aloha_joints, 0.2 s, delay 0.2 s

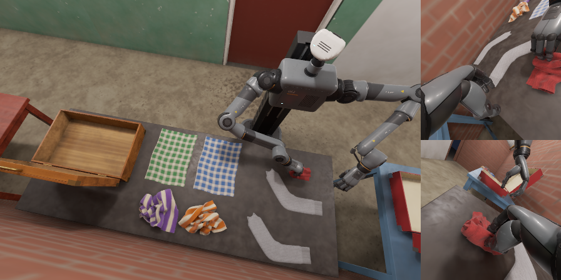R joints 51 46 -83 117 38 -25 22, 433 99 807, 7 27 -96, 24 93 28, 5, tips 16 33 124, 24 54 126, 6 54 126, -13 50 122. L joints 9 107 -30 132 76 -28 20, 482 309 900, 0 0 -100, -87 48 0, 40, tips 17 -18 123, 26 -75 124, 6 -75 124, -15 -75 121. Torso joints 615. Base. Camera 830 -405 1999, -39 -4 -92, -16 99 3
[0.158, 1.874, -0.515, 2.310, 1.333, -0.482, 0.351, 0.41, 0.017, -0.018, 0.123, 0.026, -0.075, 0.124, 0.006, -0.075, 0.124, -0.015, -0.075, 0.121, 0.893, 0.803, -1.451, 2.039, 0.667, -0.428, 0.376, 0.05, 0.016, 0.033, 0.124, 0.024, 0.054, 0.126, 0.006, 0.054, 0.126, -0.013, 0.050, 0.122, 0.615, 0.000, 0.000, 0.000]

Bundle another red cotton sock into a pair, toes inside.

[0.159, 1.874, -0.515, 2.309, 1.335, -0.482, 0.349, 0.41, 0.017, -0.018, 0.123, 0.027, -0.075, 0.124, 0.006, -0.075, 0.124, -0.015, -0.075, 0.121, 1.145, 0.713, -1.512, 2.018, 0.939, -0.639, 0.353, 0.00, 0.022, 0.078, 0.101, 0.022, 0.027, 0.112, 0.006, 0.038, 0.117, -0.013, 0.047, 0.121, 0.615, 0.000, 0.000, 0.000]
